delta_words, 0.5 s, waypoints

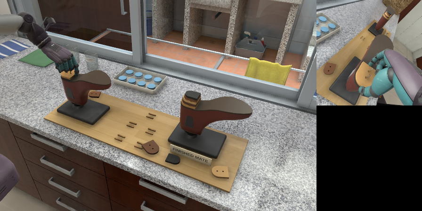R -366 586 988, 5 99 8, 94 -2 -35, 41, tips 15 6 124, 15 81 125, 6 43 68, -10 41 61, -21 40 55. Base. Camera 785, 0 61 79, 100 0 0

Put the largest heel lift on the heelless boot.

R down 5 close 14t500504500i500496500m500500501r500500500l500500500 B500500500
